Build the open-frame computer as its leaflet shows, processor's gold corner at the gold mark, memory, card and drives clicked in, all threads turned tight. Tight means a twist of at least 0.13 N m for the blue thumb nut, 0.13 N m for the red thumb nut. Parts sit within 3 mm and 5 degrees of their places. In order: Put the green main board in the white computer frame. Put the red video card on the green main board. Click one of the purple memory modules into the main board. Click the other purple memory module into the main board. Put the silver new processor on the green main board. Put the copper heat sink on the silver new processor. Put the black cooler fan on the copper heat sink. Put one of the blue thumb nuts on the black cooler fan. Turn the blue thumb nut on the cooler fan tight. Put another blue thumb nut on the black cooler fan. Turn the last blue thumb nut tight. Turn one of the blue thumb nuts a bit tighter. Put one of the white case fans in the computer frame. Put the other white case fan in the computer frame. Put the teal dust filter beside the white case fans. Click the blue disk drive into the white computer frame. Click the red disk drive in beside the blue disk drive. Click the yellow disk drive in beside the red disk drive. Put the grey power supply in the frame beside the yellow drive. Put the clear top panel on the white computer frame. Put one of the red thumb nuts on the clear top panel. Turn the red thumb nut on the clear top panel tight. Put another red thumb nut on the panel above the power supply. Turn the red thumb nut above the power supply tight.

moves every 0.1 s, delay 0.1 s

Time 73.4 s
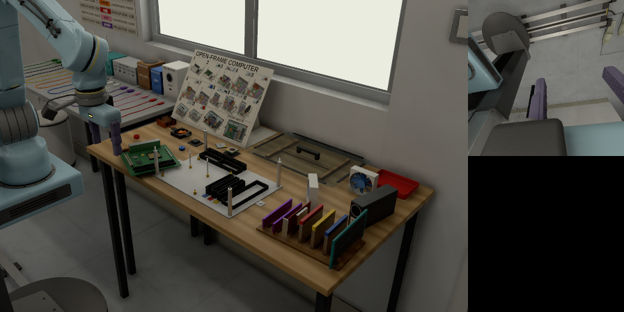C527 R425608477501600500573499432072e364525522

hold
R500503507
R500507519500501500500
R501512534500502500500
R502517547500503500460
R502520554500503500460
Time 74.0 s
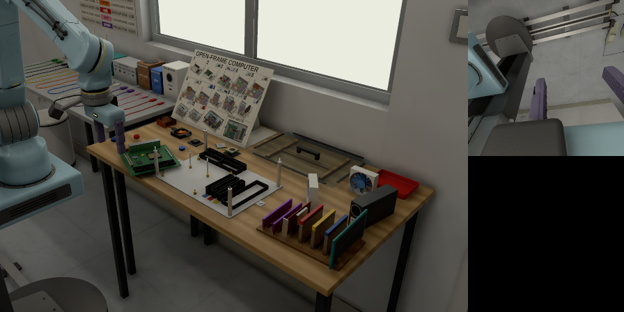C527 R425614491501600500571499430066e363524527

R501521557500503500460
R501521558500504500500
R502521557500505500500
R502521557500505500500
R502521557500505500500
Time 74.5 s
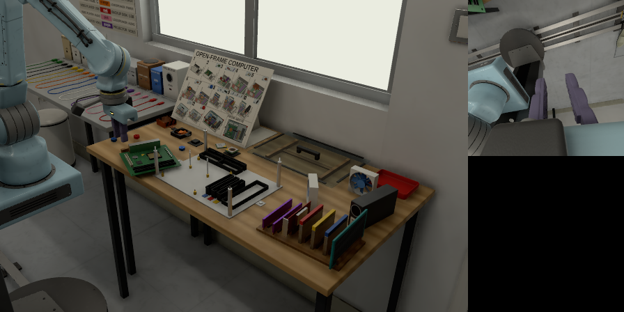C527 R426625522501600499566499424026e363523535

R502521558500506500500
R502521557500506500500
R502521557500506500500
R502521557500506500500
R502521557500506500500
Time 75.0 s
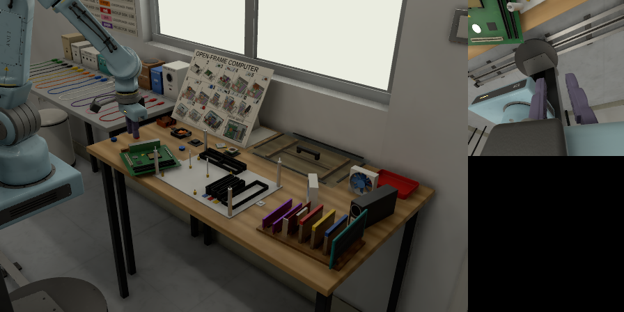C527 R427637554500600499557499418026e374525539

R502521557500505500500
R503521558501505499500
R503521558501506499500e532515525
R502521557500505500500
R502521557500505500500
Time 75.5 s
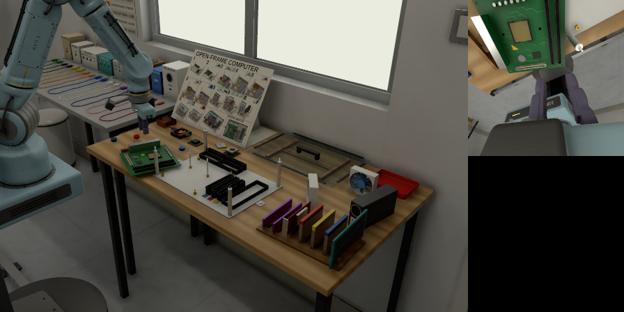C527 R428648585500600499549499413026e391532553

R502522557500504500500
R502523555500503500500
R502522545500503500500
R501521532
R501517517501501499500
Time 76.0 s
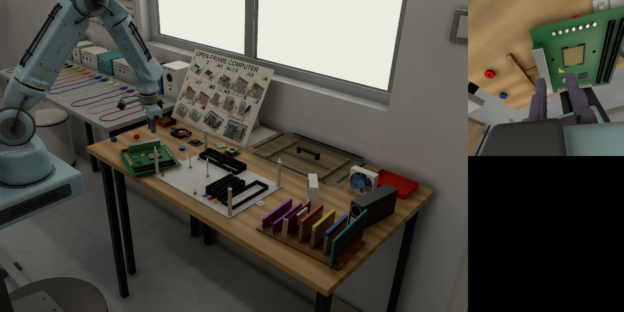C527 R429661611500600499544499410026e401543572

R500511506
R500505501
hold
hold
R499501500
R497510501
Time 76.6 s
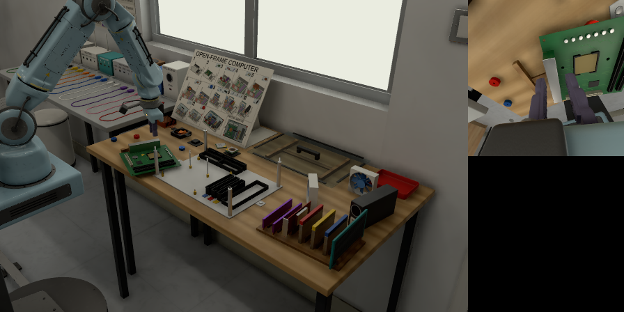C527 R429664613501600500544499410026e403545575

R496519501501500501500
R497521501
R499519500
R500514499
R501510498
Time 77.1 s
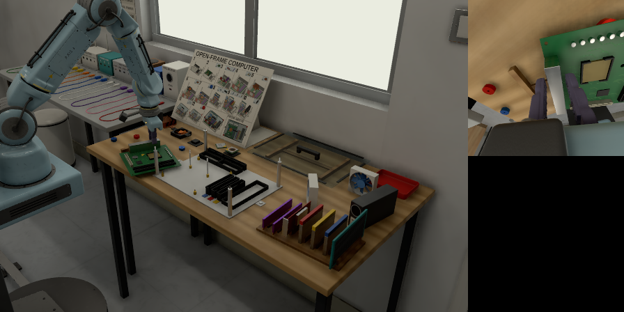C527 R428673614500600501544501410026e407551580

R501505498
hold
R500500500
R500500500500500500474
hold
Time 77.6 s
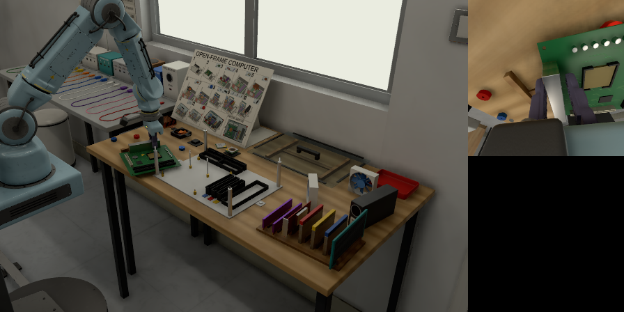C527 R428675613500600501544501410026e407552580

hold
hold
hold
hold
hold
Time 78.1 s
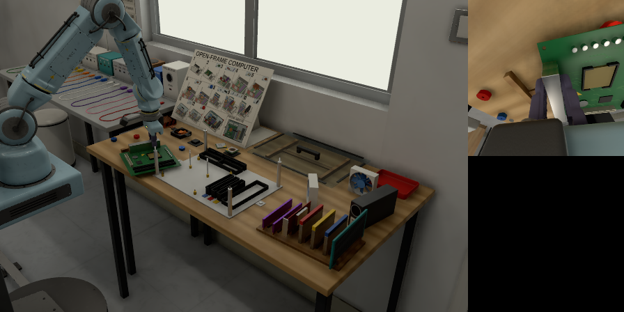C527 R428675613500600501544501410019e407552580

hold
R498492503
R497483505
R498474504
R500469502
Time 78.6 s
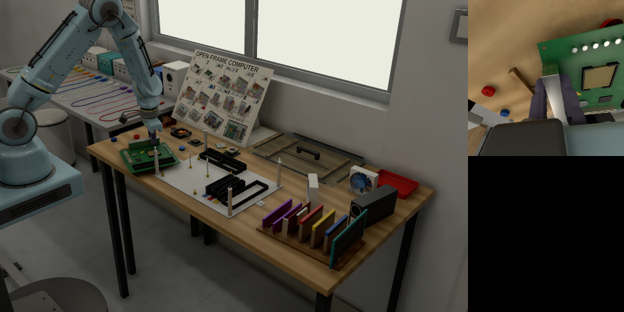C527 R427670614500600501544501410018e404548578

R500466500499500500500
R500465500
R501464500e485484482
R504466497
R517473485500496500500
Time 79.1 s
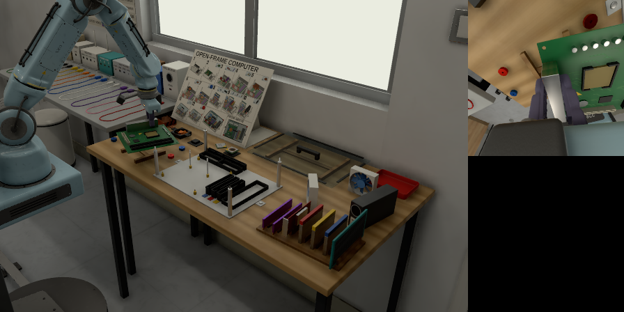C527 R428652614500600501544500410018e396539569

R532482475500492500500
R543491466499488500500
R547497463499485500500
R549500462499484500500
R546502465499485500500
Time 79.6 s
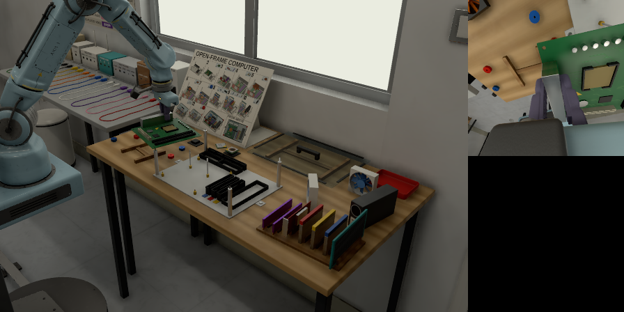C527 R447645599500600501561500421018e404541556

R537509472499489500500e524516481
R527516479499493500500e523517487
R515521489e518515496
R504522498500499500500e512511503
R499517501
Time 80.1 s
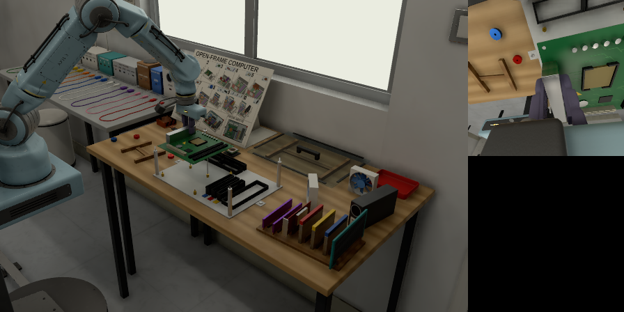C527 R463653587499600500572501431018e415549550

R499509500
R500502500499500499500
R500500500
hold
R500499500499500500500
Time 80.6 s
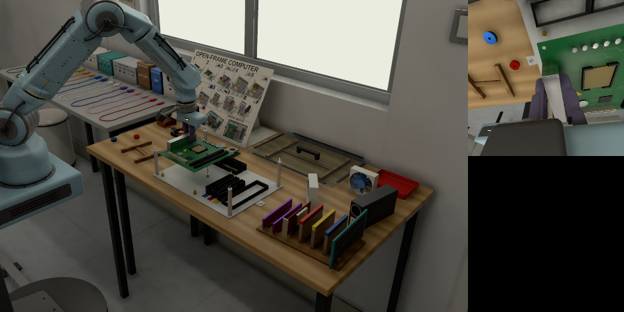C527 R463657587500600500572500431018e416550551

hold
hold
hold
R499501500
R499504500
R500505500
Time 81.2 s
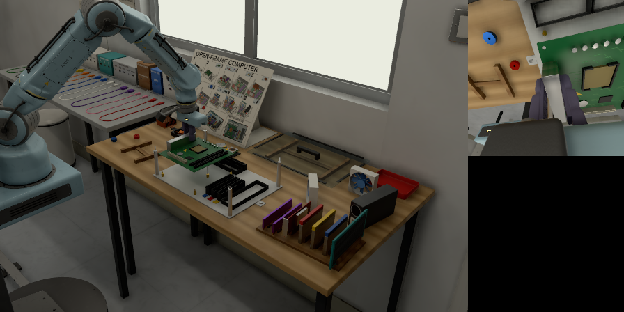C527 R462658588500600500572500431018e416550551

R500505500
R500504500
R500504500
R500503499
hold
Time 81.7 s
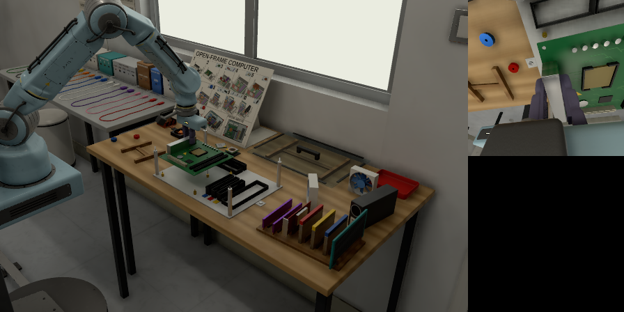C527 R462661588500600500572500431018e417552552

R500500500499500499500
hold
hold
R500506499
R500514500
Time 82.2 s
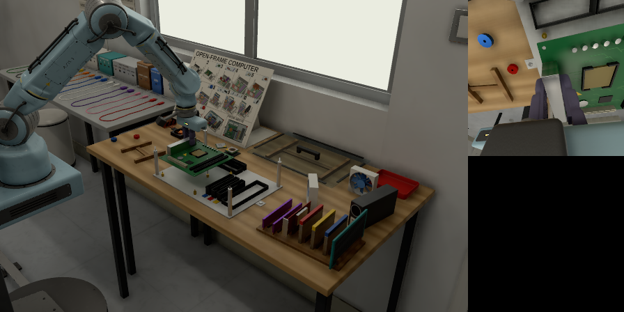C527 R463661588500600500572500431018e418552552

R500519500
R500518500
R500516499
R499513500
R499510500
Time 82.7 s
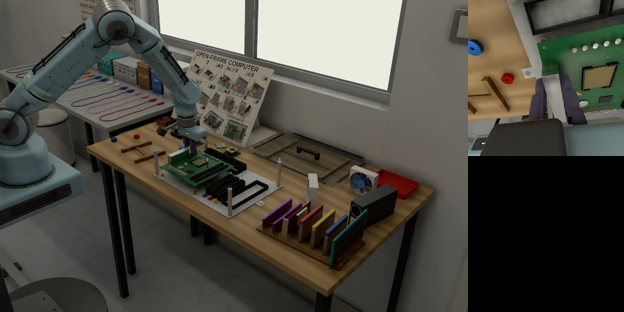C527 R463671587500600500572500431018e422557555

R500508500
R500506499
R500504499
R500502500
R500500500
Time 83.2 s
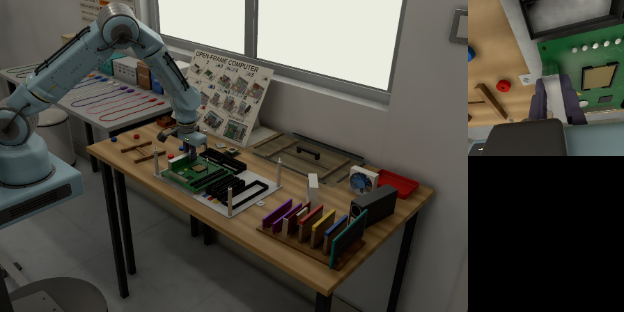C527 R462675587500600500573500431018e424559555

hold
hold
R500501500500500501510
R500501500500500501505
hold
hold
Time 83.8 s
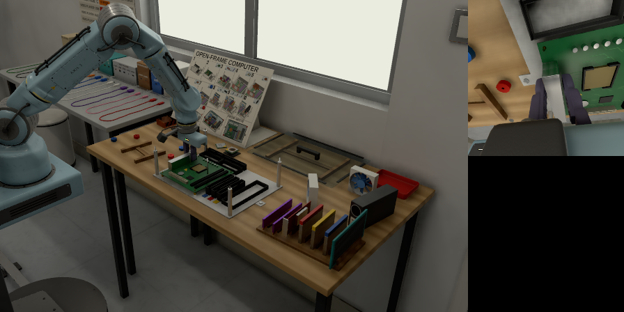C527 R462675588500600500572500431024e424560555

hold
R499499501
R499494501
R499485500
R500477500
R500470500
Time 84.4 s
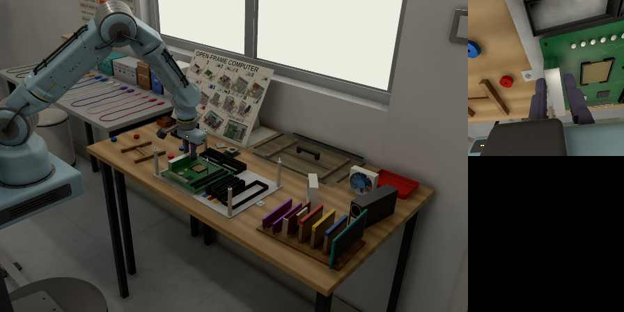C527 R462669588500600500572500431024e421556554

R505469494
R512473482500499500500
R521482470500498500496
R527492462e505504473
R526499463500499500500e508508475
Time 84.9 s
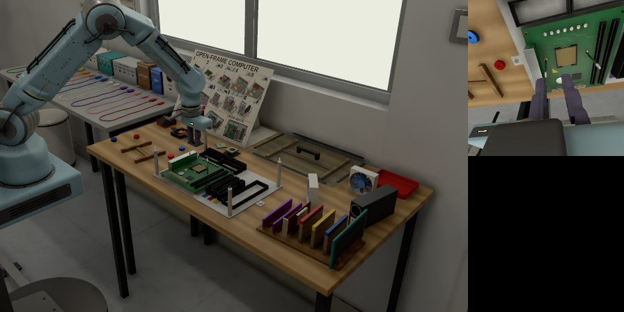C527 R470657576500600500574500433020e418552544

R520501472500499500500e506507482
R512500483e504504490
R507501490e502502495
R503500496e500501498
Re500500499
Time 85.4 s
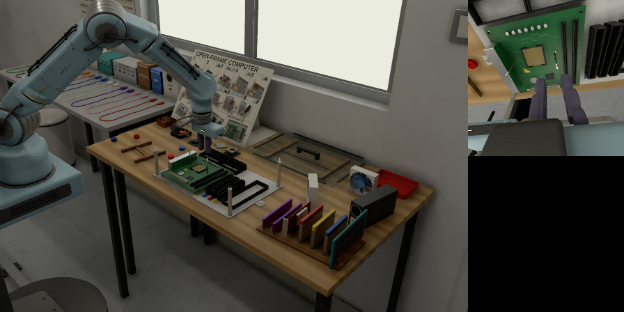C527 R477658567500600500574500433020e420554539

hold
hold
hold
B500497500
B500488500
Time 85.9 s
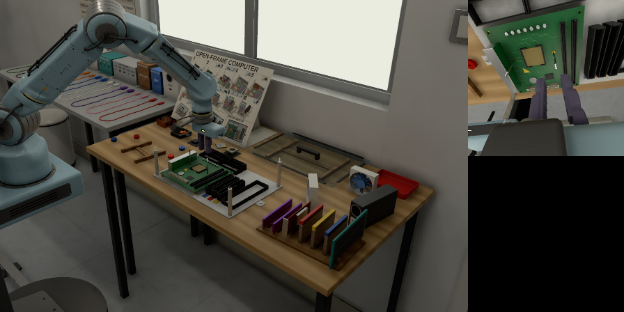C527 R477657567500600500574500433020e421554539

B500475500
B500462500
B499452500
B499445501
R500500499 B500440501
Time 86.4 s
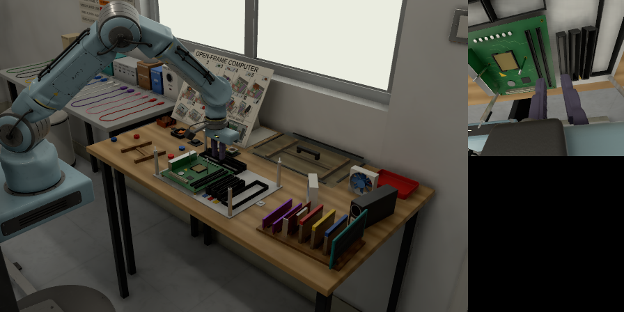C527 R492657552500600500574500433020e436554524

B499439500
B499442500
B500447500
B500455501
B499466501
